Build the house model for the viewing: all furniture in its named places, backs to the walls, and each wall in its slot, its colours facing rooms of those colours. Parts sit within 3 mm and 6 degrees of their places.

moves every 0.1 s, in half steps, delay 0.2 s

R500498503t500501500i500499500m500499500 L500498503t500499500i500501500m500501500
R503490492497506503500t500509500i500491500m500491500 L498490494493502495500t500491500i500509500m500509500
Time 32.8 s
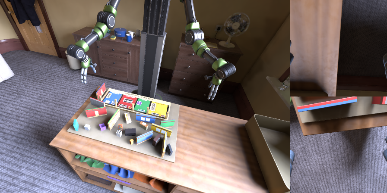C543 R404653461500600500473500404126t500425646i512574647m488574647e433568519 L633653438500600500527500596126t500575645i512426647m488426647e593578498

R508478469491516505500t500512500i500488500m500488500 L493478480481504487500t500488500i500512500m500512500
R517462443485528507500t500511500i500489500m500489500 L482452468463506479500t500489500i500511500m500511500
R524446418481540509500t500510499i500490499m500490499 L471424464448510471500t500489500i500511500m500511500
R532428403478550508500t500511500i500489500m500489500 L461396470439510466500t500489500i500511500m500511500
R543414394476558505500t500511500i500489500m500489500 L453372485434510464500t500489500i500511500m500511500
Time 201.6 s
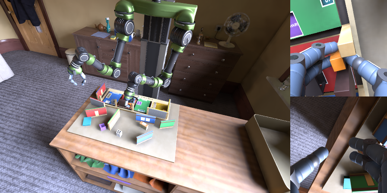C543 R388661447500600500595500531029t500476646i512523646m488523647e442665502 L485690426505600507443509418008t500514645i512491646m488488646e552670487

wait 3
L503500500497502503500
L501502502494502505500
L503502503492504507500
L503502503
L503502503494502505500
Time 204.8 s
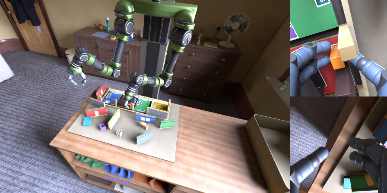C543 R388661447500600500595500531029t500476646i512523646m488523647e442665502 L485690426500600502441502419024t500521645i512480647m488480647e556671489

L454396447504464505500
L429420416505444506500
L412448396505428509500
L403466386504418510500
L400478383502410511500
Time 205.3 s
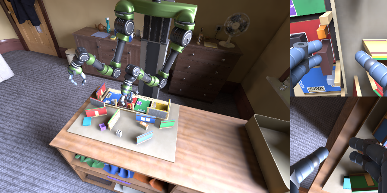C543 R388661447500600500595500531029t500476646i512523646m488523647e442665502 L477671417496600504459502409048t500533645i512468647m488468647e543666478

L398484382501408513500
L398490382498408513500
L401500387496416514500
L410514393495424512500
L427532413495440510500
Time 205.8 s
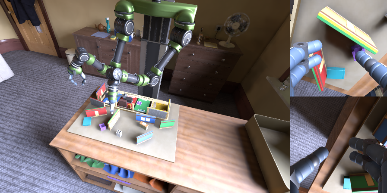C543 R388661447500600500595500531029t500476646i512523646m488523647e442665502 L456668393487599501519503402048t500533645i512468647m488468647e522649462

L450546440495458507500
L472546468495476504500
L489532488497488503500
hold
hold
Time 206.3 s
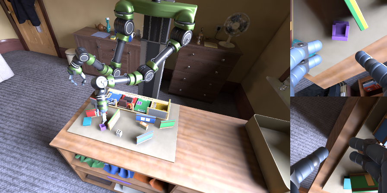C543 R388661447500600500595500531029t500476646i512523646m488523647e442665502 L443674379483598494551503414048t500533645i512468647m488468647e510632452

hold
hold
hold
L503522503
L503548503
L504576502502500499500
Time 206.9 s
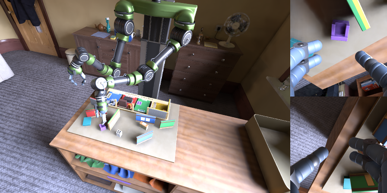C543 R388661447500600500595500531029t500476646i512523646m488523647e442665502 L443676378483598493552503415048t500533645i512468647m488468647e510631452

L504588502
L504582502
L504568502
L503542503
L503520503
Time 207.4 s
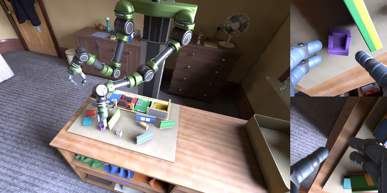C543 R388661447500600500595500531029t500476646i512523646m488523647e442665502 L443689378484598494552503415048t500533645i512468647m488468647e510632452

hold
Lt500496500i500505500m500504500
Lt500488500i500512500m500512500
Lt500488500i500512500m500512500
Lt500498500i500502500m500502500
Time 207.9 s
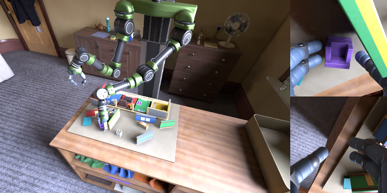C543 R388661447500600500595500531029t500476646i512523646m488523647e442665502 L443695378484598493552503415047t500532645i512469647m488468647e510631452

Lt500495498i500504498m500503498
Lt500491496i500507497m500506497
Lt500489496i500509497m500508497
L504488502t500490497m500508498
L504476502i500509498
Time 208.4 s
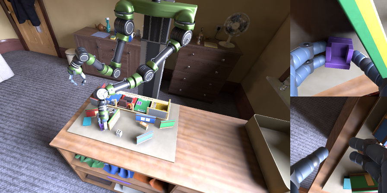C543 R388661447500600500595500531029t500476646i512523646m488523647e442665502 L443695379484598493552503415033t500525645i512476647m488475646e510631452

L504464502
L501458502
L501466502
hold
hold
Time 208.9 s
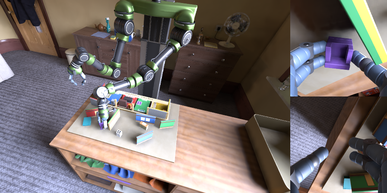C543 R388661447500600500595500531029t500476646i512523646m488523647e442665502 L443691379484598493552503415031t500524645i512476646m488476646e510632452

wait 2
L504498502
hold
L504484502
L504460502
L508428506500502500500
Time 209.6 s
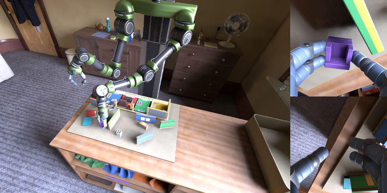C543 R388661447500600500595500531029t500476646i512523646m488523647e442665502 L443688379484598493552503415031t500524645i512476646m488476646e510632452

L519398518500506500500
L541394541500514500500
L572414573500524500500
L598448600500534500500
L615476617501540502500
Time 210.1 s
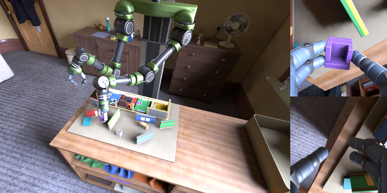C543 R387661447500600500595500531029t500476646i512523646m488523647e442665502 L446673382483598494549503413031t500524645i512476646m488476646e512635453

L620492623503544500500
L622500625502546499500
L622504625502546499500
L622504625502546499500
L622506625502546499500
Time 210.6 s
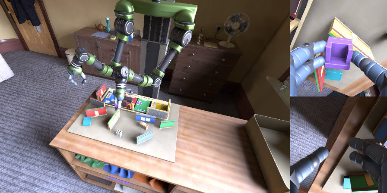C543 R388661447500600500595500531029t500476646i512523646m488523647e442665502 L468668405482598499523503403031t500524645i512476646m488476646e529656467

L620506623502546499500
L619514622502544499500
L617528619502542499500
L601554603502536499500
L573584574502526499500
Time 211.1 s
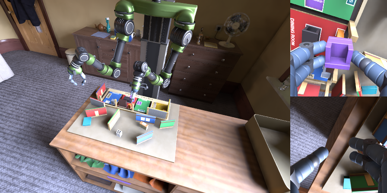C543 R388661447500600500595500531029t500476646i512523646m488523647e442665502 L492670429482598504492503400031t500524645i512476646m488476646e551669485

L544598544
L521592521503508500500
L508568509
L503538503
L501516502500500500500
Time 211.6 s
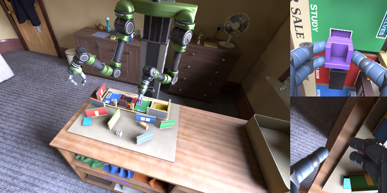C543 R388661447500600500595500531029t500476646i512523646m488523647e442665502 L503686441484598508477504403031t500524645i512476646m488476646e572673503

hold
hold
hold
L500502500497498500500
L500506500
L498510501
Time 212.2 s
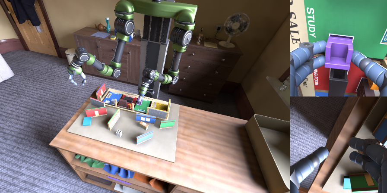C543 R388661447500600500595500531029t500476646i512523646m488523647e442665502 L503689441484598508477504403031t500524645i512476646m488476646e574673505

L500510500
L500510500
L500510500
L501508502
hold
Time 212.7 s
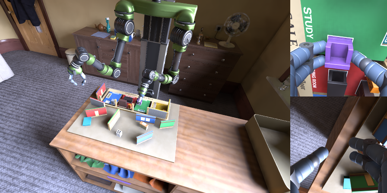C543 R388661447500600500595500531029t500476646i512523646m488523647e442665502 L503691441484598507478503403031t500524645i512476646m488476646e575673505

hold
hold
Lt500493498i500507498m500506499
Lt500498500i500502500m500502500
Lt500501500i500499500m500499500
Lt500502500i500498500m500498500
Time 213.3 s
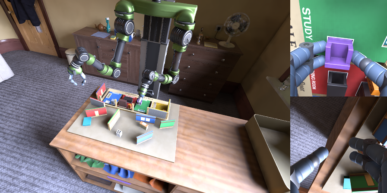C543 R388661447500600500595500531029t500476646i512523646m488523647e442665502 L503692441484598507478503403032t500524645i512476646m488475646e575673506

Lt500503500i500497500m500497500
Lt500503500i500496500m500496500
Lm500498500
Lt500502500i500497500m500498500
Lt500502500
hold
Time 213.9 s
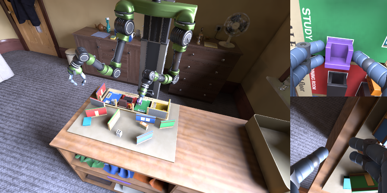C543 R388661447500600500595500531029t500476646i512523646m488523647e442665502 L503692441484598507478503403041t500529645i512471647m488471646e575673506

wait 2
R501494502 L501496502
R501484502e500486500 L501486502e500486500
R501470502e500470500 L501470502e500470500
R503452503e500454500 L501452502e499454498
R503438503e498444494 L501438502e497448497
R503430503e495440491 L501432502e493446495
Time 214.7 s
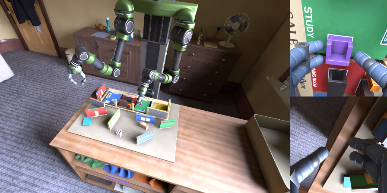C543 R388658447500600500595500531029t500476646i512523646m488523647e441664502 L503689441484598507478503403043t500530645i512470647m488471646e575671505

R501434502e496442493 L501434502e496446495
R501440502e499444496 L501440502e497446497
R501444502e500444497 L501444502e500446500
R501444502e502444499 L501446502e500444500
R501444502e502444499 L501444502e500444500
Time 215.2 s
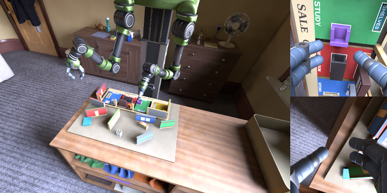C543 R388647447500600500595500531029t500476646i512523646m488523647e441652501 L503678441484598507478503403043t500530645i512470647m488471646e574661505

R501444502e502444499 L501446502e500444500
R501446502e503444500 L501446502e500444500
R501446502e501444502 L501448502e501444502
R503454500e505446506 L503454500e504444505
R504466502e505458506 L504466502e504454505
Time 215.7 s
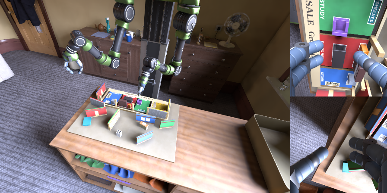C543 R388635447500600500595500531029t500476646i512523646m488523647e441641501 L503666441484598507478503403043t500530645i512470647m488471646e575649505

hold
R503492503
hold
L500498500
hold
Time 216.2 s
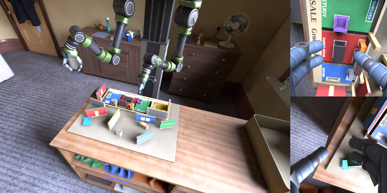C543 R388630447500600500595500531029t500476646i512523646m488523647e442634502 L503661441484598507478503403043t500530645i512470647m488471646e575641506

hold
L493500482499502498500t500498501i500504500m500503501
L483504456497504497500t500498500i500502499m500501500
L468508424499506496500t500494499i500505499m500504499
L459510398499508493500t500498500i500501500m500502500
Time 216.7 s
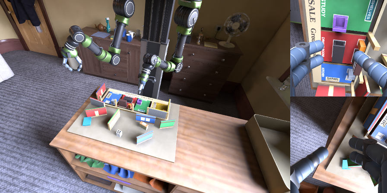C543 R388630447500600500595500531029t500476646i512523646m488523647e442634502 L502661440484599507477503403041t500530645i512472647m488471647e575641505

L449512377499510493500t500495499i500504499m500504499
L444512366498510491500t500499500i500501500m500501500
L442514360496510493500t500501500i500500501
L443514359495512491500t500502501i500499501m500499501
L443514359495512491500t500502501
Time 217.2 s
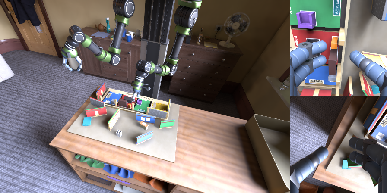C543 R388630447500600500595500531029t500476646i512523646m488523647e442634502 L493664417490599507472504404033t500525645i512475646m488475646e560640491

L442514357495512491500
L442514357496510493500
L442516360496510493500
L445520367495510494500
L451528383495510494500
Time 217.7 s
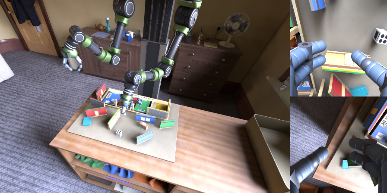C543 R388630447500600500595500531029t500476646i512523646m488523647e442634502 L481667388497600506464505407036t500527646i512474647m488474647e544632469

L464534410495508497500
L477538440496506498500
L488530468
L495516488497502500500
hold
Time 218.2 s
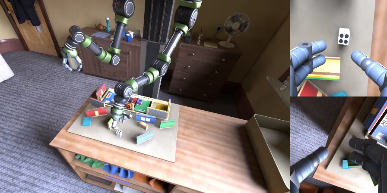C543 R387630447500600500595500531029t500476646i512523646m488523647e442634502 L473673368501600504459504409036t500527646i512474647m488474647e532618452

hold
hold
L503522500
L503546500
L503574500
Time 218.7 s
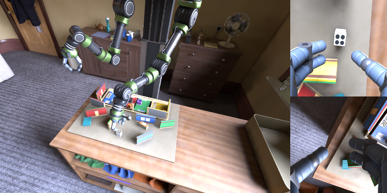C543 R388630447500600500595500531029t500476646i512523646m488523647e442634502 L472675367501600503459504409036t500527646i512474647m488474647e531616450

L504586502
L503582503
L503566503
L501540502
hold
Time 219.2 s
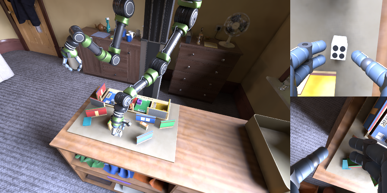C543 R388630447500600500595500531029t500476646i512523646m488523647e442634502 L472690367502600504459504409036t500527646i512474647m488474647e530614449

hold
Lt500496500i500504500m500505500
Lt500495500i500505500
Lt500495500i500505500m500506500
Lt500495500i500505500m500506500
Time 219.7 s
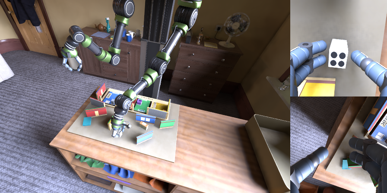C543 R388630447500600500595500531029t500476646i512523646m488523647e442634502 L472694367501600503459504409033t500526646i512476647m488476647e529613447

Lt500495500i500505500m500505500
Lt500495500i500505500m500506500
Lt500499500i500502500m500501500
Lt500496498i500503498m500504498
Lt500492496i500506497m500507497
Lt500488496i500508497m500509497
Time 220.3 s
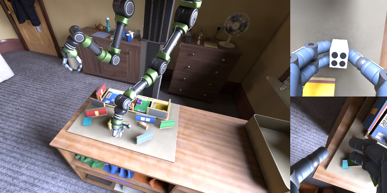C543 R388630447500600500595500531029t500476646i512523646m488523647e442634502 L472693367501600503459504409021t500520646i512481647m488482647e529613447

L503494503t500489496
L503480503
L503464503
L503440503m500509497
L503418503
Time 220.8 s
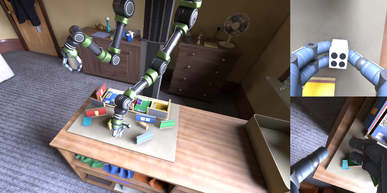C543 R388630447500600500595500531029t500476646i512523646m488523647e442634502 L472693367501600503459503409019t500519645i512482646m488483647e530613448

L501402502
L504396502
L504404502
L504418502
L501446502
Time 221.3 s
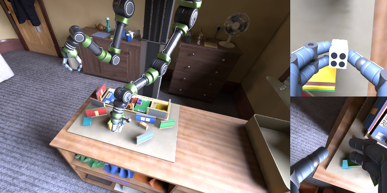C543 R388630447500600500595500531029t500476646i512523646m488523647e442634502 L472678367501600503459503409019t500518645i512482646m488483647e531616450

L501470502
hold
hold
hold
hold
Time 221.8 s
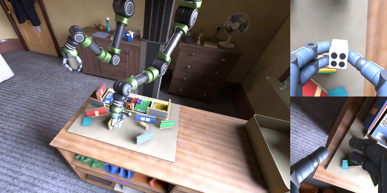C543 R388630447500600500595500531029t500476646i512523646m488523647e442634502 L472667367501600503459504409019t500518645i512482646m488483647e531616450

L505498524
L508498552500496500500
L512500590502494499500
L516500619502492499500
L517500642503490500500
L518500654503488500500
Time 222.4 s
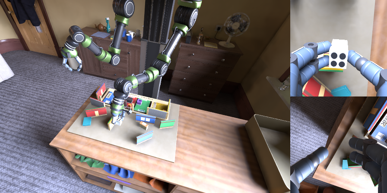C543 R388630447500600500595500531029t500476646i512523646m488523647e442634502 L473667373501600503460504408019t500518645i512482646m488483647e533620455

L517500660503488500500
L519500661503488500500
L519500659503488500500
L518500651502488499500
L515502630502490499500
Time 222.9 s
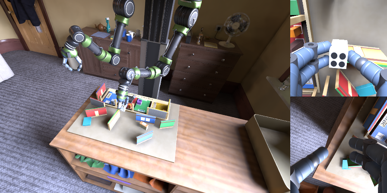C543 R388630447500600500595500531029t500476646i512523646m488523647e442634502 L476667403501600504467504406019t500518645i512482646m488483647e542633475

L513502603502492499500
L510502566
hold
hold
hold
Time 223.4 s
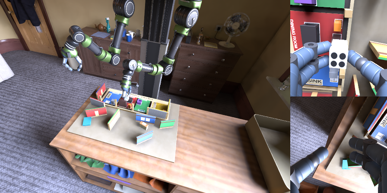C543 R388630447500600500595500531029t500476646i512523646m488523647e442634502 L478667427501600505473505404019t500518645i512482646m488483647e550638488

hold
hold
B500497500
B500487500
B501473500
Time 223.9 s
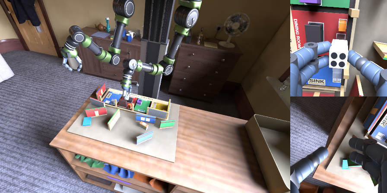C543 R388630447500600500595500531029t500476646i512523646m488523647e442634502 L479668429501600505473505404019t500518645i512482646m488483647e551639488

B501460500
B502451500
Lt500491497 B501445500
B502445500
B501449500
